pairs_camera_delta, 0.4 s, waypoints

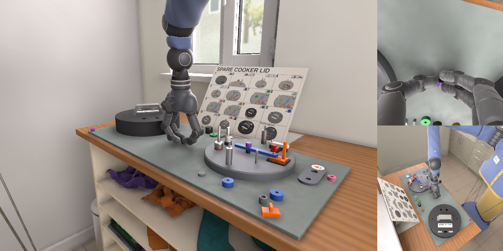R -21 54 759, 1 93 36, -78 -21 59, 4, tips 0 -15 159, 15 8 159, -15 14 161. Base. Camera 278, -1 -96 -27

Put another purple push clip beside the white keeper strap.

position x=+0 y=-1 z=+1 grip=+15 thumb thumb_x=+0 thumb_y=-7 thumb_z=+0 index index_x=+0 index_y=+11 index_z=+1 middle middle_x=+0 middle_y=+7 middle_z=+0
